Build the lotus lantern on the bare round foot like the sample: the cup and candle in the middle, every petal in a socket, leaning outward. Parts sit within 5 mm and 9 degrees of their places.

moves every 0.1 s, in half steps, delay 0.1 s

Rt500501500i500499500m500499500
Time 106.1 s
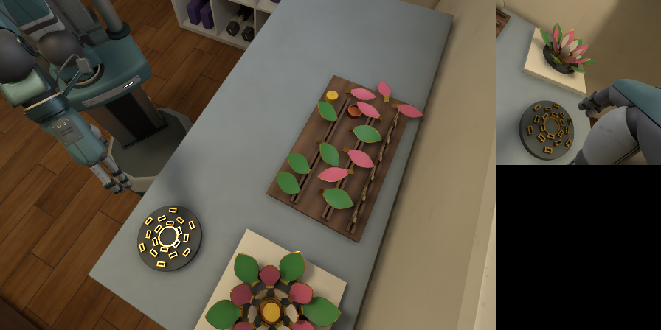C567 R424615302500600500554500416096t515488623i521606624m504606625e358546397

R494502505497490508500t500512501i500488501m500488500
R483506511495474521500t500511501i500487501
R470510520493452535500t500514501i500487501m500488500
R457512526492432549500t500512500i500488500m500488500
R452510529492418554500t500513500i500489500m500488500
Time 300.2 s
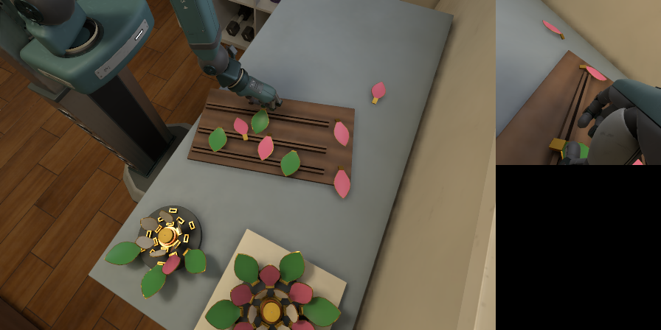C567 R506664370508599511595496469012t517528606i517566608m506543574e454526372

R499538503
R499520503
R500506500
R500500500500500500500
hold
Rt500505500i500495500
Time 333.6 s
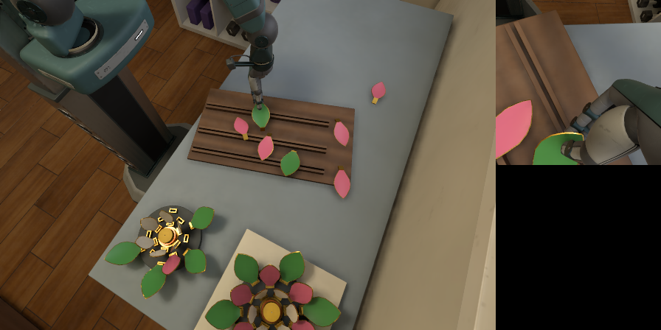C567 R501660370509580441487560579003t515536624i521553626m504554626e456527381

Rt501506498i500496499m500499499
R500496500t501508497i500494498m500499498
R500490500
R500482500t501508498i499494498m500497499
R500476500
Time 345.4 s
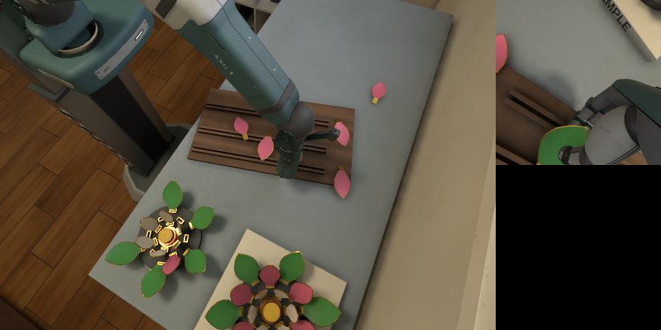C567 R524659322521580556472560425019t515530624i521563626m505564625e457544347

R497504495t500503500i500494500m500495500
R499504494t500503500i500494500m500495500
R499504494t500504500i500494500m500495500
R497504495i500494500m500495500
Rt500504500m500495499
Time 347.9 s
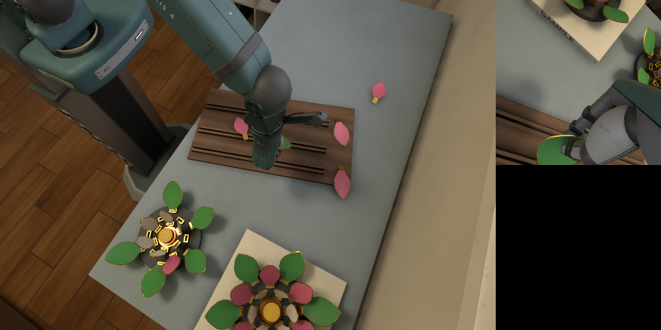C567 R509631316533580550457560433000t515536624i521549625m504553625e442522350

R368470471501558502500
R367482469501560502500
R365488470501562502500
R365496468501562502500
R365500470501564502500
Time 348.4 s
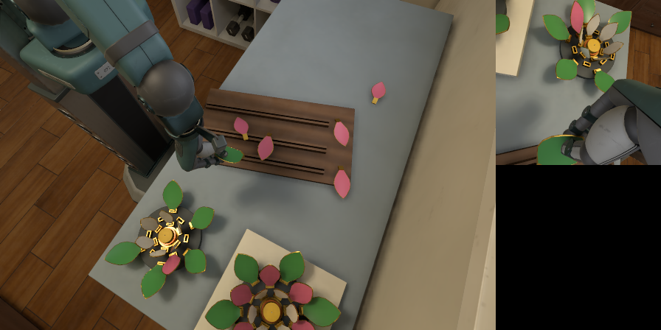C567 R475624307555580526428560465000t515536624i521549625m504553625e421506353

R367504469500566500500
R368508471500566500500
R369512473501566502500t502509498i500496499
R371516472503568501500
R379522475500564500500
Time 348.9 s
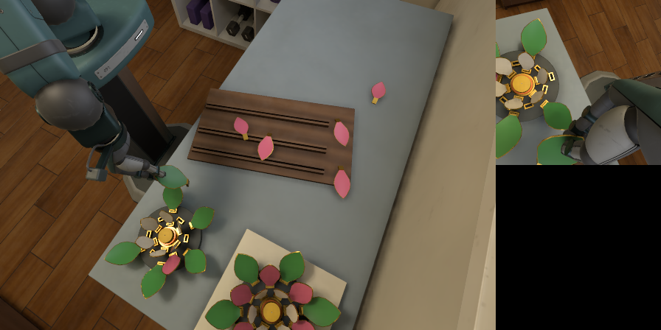C567 R440626298560580491421560512000t515536624i521549625m504553625e405500354

R388526479500560500500
R401534483500552500500
R418542486500544500500
R441552490500532500500
R463556494500522500500
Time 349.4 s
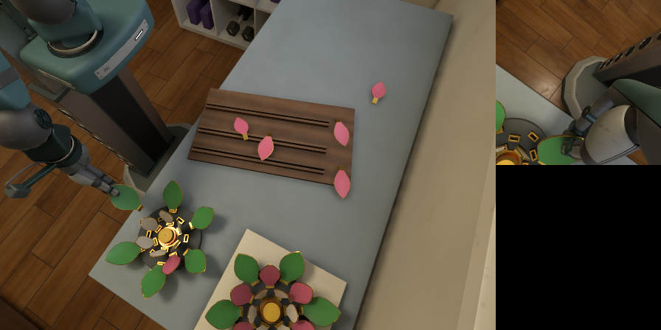C567 R414634292549580465435560547000t515536625i522549625m504553625e398501349

R485554497
R498546496
R506534495
R508526494
R509520491
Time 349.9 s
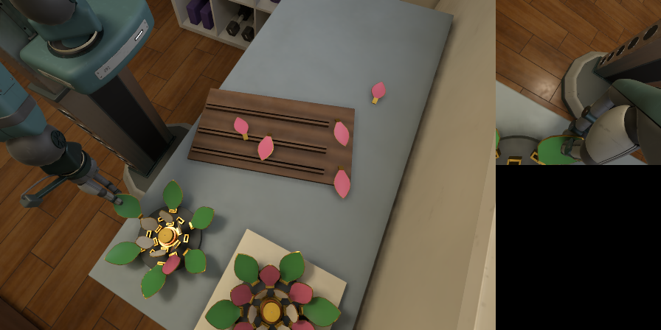C567 R412646290546580462438560551000t515536625i522549625m504553625e399507338

R508518494
hold
R502504499
hold
hold
R502500499500502500500
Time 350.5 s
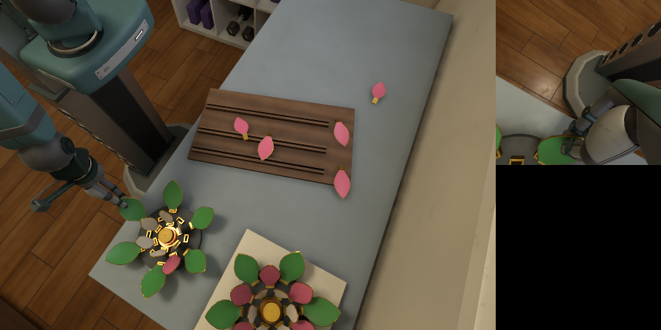C567 R413650289546580462438560551000t515536625i522549625m504553625e400510334

R504500500
R506502499500502500500
R505502497
R504506498
R500508500
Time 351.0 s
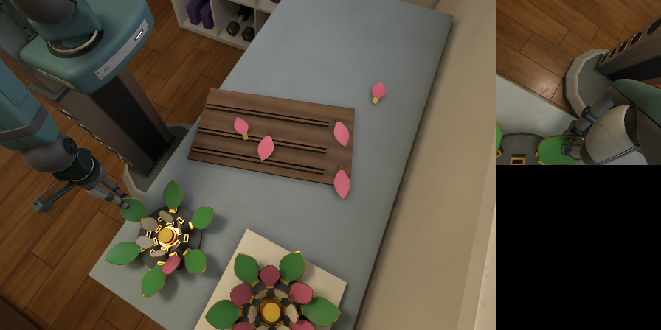C567 R414650289546580461439560552000t515536625i522549625m504553625e401511334

R500510500
R498508501
R498510501
R495510503
R494512501
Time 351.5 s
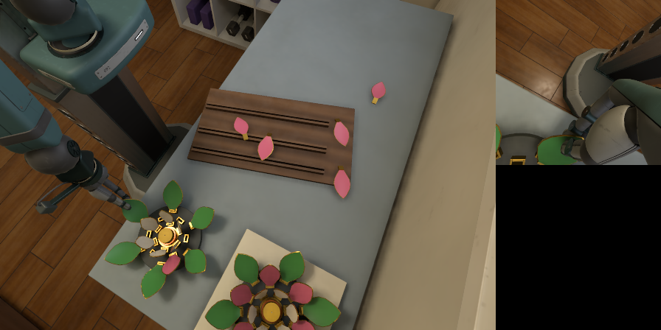C567 R414652289546580461439560552000t515536625i522549625m504553625e401512332

R494514501
R492516502
R493516504
R496512500
R497510499
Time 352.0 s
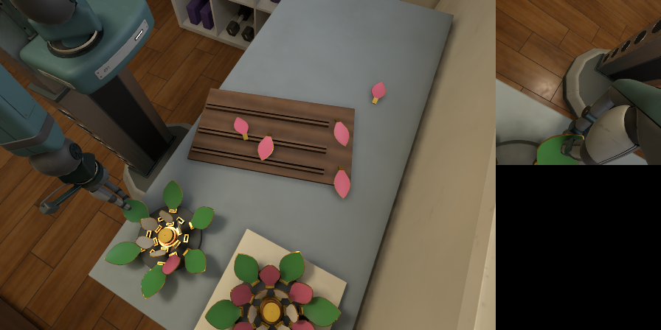C567 R412656289546580461439560552000t515536625i522549625m504553625e401514329

R498506501
hold
hold
Rt501507498i499497499m500499500
Rt500502499i500499500m500499500
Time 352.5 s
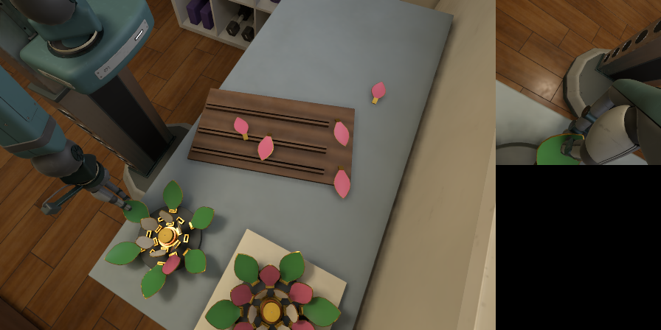C567 R412657290546580461439560552000t515536625i522550625m504552625e401515328

Rt500499500i500501500m500501500
Rt500497500i500503501m500503500
Rt500495500i500505501m500506500
Rt500493500i500516501m500508500
Rt500496500i500516501
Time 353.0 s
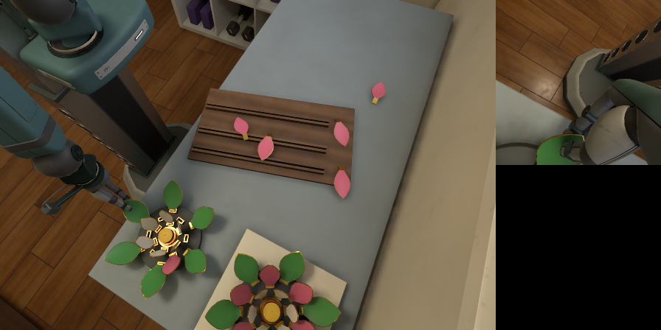C567 R412657290546580461439560552005t515533625i521551626m504555625e401515328

Rt500501500i500508499
hold
Ri500497499
R498498501t500500499i500500499m500502500
R487492509t500499500
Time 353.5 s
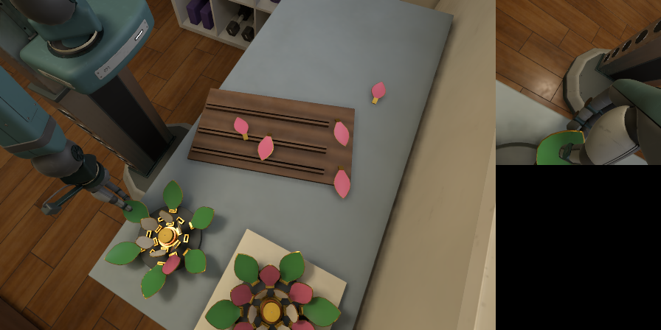C567 R412657289546580461439560552015t515531625i521563626m504561625e401515328

R478484518
R473480521
R476480519
R486488512
R495496503
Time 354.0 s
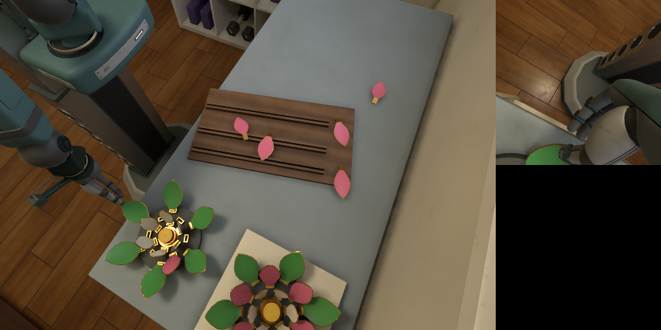C567 R407653293546580461439560552018t515530625i521563625m504563625e397511332

hold
hold
hold
Rt500495501i499507502m500497498
Rt500483502i498520503m500486486
Rt500468501i496534501m501482469
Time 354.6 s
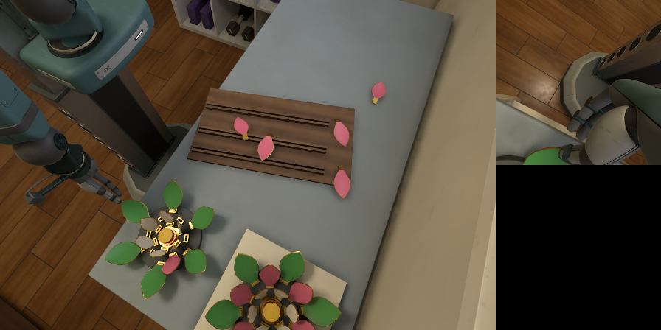C567 R406653294546580461439560552019t515530625i521564626m504563625e397511332

Rt500464498i495534497m502484458
Rt500472496i495524495m502493467
Ri497511497m501498483
Rm500499494
Rm500501495
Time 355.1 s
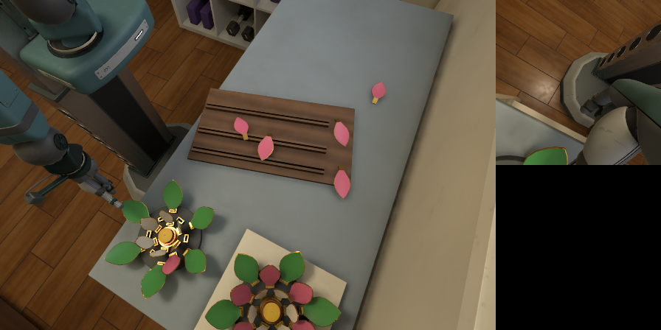C567 R406653294546580461439560552069t515490624i515605624m506543579e397511332

hold
hold
hold
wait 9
R508474503498492501500t500508502i500495501
R520448503496476500500t500516501i500487501
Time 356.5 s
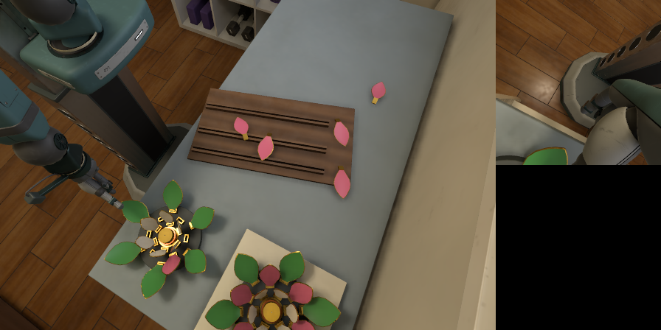C567 R406653294546580461439560552071t515488623i515604624m506544574e397511332

R544438502488446499500t500517498
R569444498482418500500t500513495
R584458502479404502500t500510489i500492490
R589472511478400505500t501510485i500489484
R590482521476398506500t501511487i501489483
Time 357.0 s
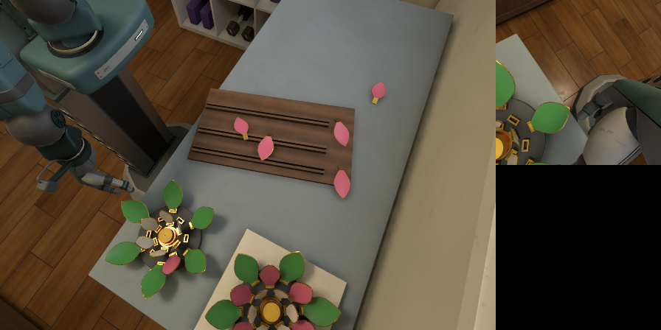C567 R420640295562576482423564506043t515508619i515588624m506544574e399503346

R590488530475396508500t501513492i501491490
R588492536473398509500t501510497i501490496
R588496540471398510500t501505499i501490499
R587500547470400511500i501495500
R586502553468400512500t500499500i500496500
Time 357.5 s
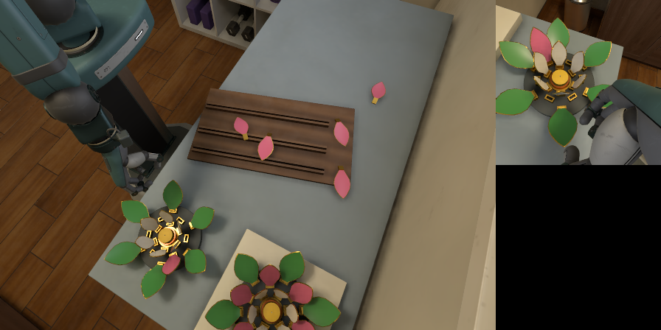C567 R441636304554582521453550428018t517524607i517570608m506544574e405502351

R582502555465402511500i500498500
R579504558463402512500t500502500
R577506562462402513500t500504500
R575508563460404514500t500502499i500497499m500500499
R573510564459406512500t500502500i500499500m500499500
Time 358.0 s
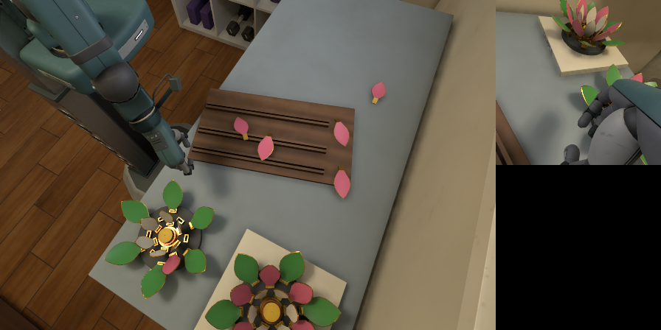C567 R460638318518595526530520407015t517525607i517567608m506544574e414502356

R571512564456406511500t500501499i500498499
R571516564451406510500t501501500i500501500m500500501
R570518565448408509500
R568526566446410508500
R565536565445414506500
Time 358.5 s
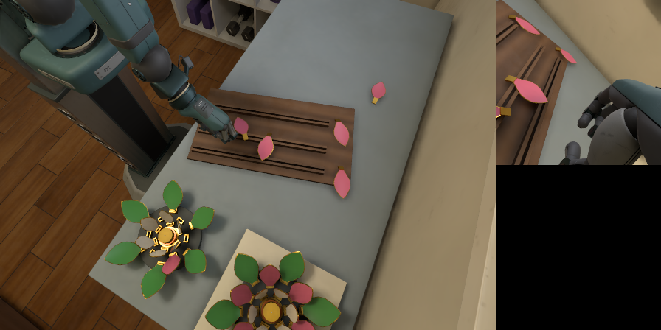C567 R476641332499599489592497460012t518527606i517566607m506543574e426506360

R562558563445420503500
R552574557449430501500
R536576540466454499500
R517564520484480499500
R506538508
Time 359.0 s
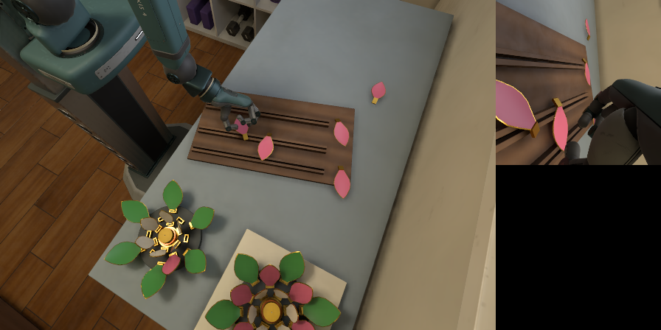C567 R491655344516585450597497526013t518527606i517566607m506543575e448521362

R503514505500498500500
R500502504
hold
hold
hold
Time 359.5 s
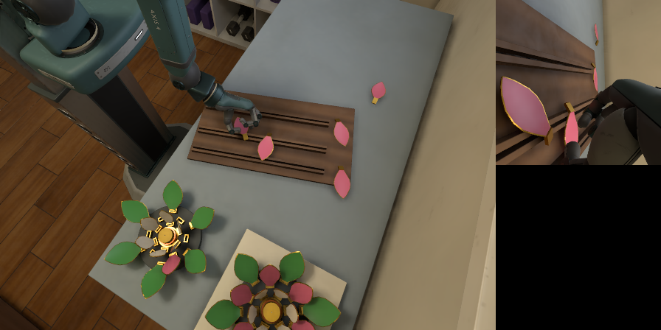C567 R492660345517584448596498529013t518527606i517566607m506543575e452526362

R499512498513512500500
R499522498527524500500
R499532498530528501500
R499536498526526502500
R497534499517516502500
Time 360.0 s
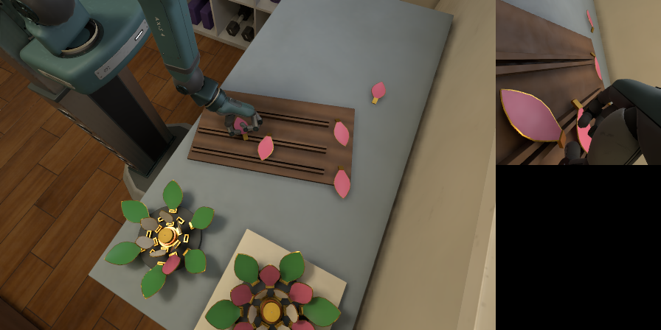C567 R491666345510592461599495512013t518527606i517566607m506543575e453528360

R500528500
R498516501502502499500
hold
R500502500
hold
Rt500500501
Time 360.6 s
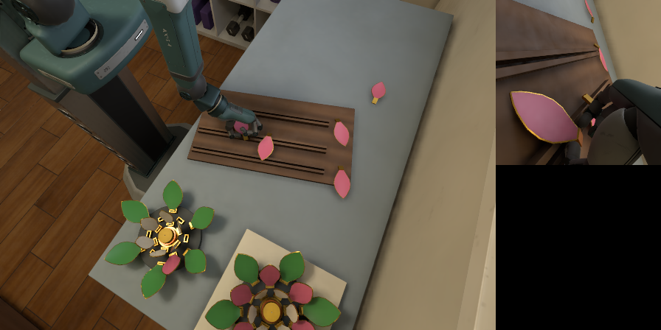C567 R491670345507594466600495506012t517527606i517566607m506543575e456533359

hold
R498500501t500504501i500495500
Rt500505500
hold
R500502500i501495500
Ri501495500
Rt501502500i500500501
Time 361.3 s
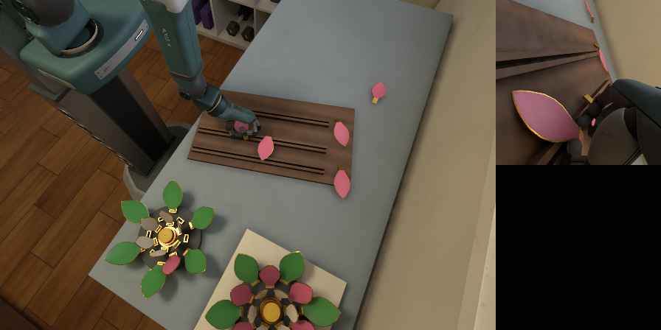C567 R490670346507594466600495506005t517532606i518561608m506543575e456533359

Rt501499500i500500499m500500499
Rt501501499i500498499m500500497
Rt501503498i501496497
R499496498m500500497
R499492498t500504499i500496499m500500497
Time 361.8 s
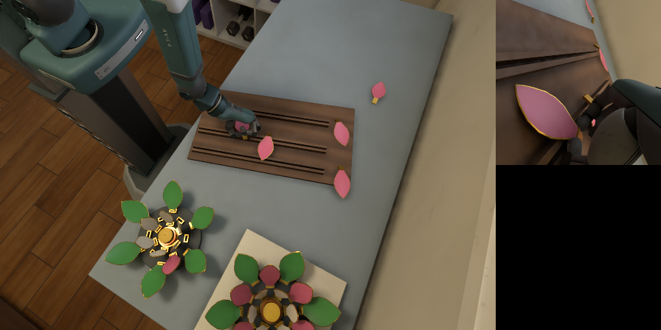C567 R490671346507594466600495506003t518533605i519559607m506544572e456533359

R500484500t500501500i500498500m500500497
R500478500m500500497
R500470500m500500497
R500468500t499501500i500497499
R500478500
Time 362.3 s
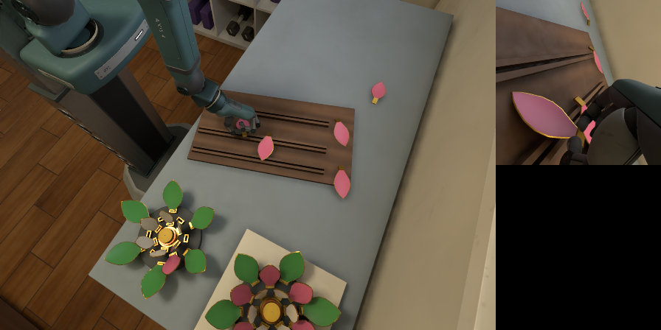C567 R490665346507594466600495506003t518534606i518559607m507544567e453529360

hold
R500500500501502502500
hold
R500500500500500500500
R500498500500500500500
